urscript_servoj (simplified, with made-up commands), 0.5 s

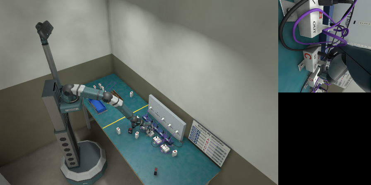R joints 19 93 51 -25 -66, 776 -272 46, 37 -71 -60, 88 47 -2, 4, tips 17 33 107, 18 58 110, 6 45 62. Torso joints 819. Base. Camera 354 -1446 1617, 18 74 -65, 98 -22 1
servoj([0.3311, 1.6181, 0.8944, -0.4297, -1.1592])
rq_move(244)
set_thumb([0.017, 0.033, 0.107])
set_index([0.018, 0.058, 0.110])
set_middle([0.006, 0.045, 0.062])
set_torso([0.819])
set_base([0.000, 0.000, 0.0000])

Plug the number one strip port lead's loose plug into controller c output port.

servoj([0.3338, 1.6368, 0.8781, -0.4240, -1.1613])
rq_move(255)
set_thumb([0.022, 0.061, 0.086])
set_index([0.025, 0.029, 0.086])
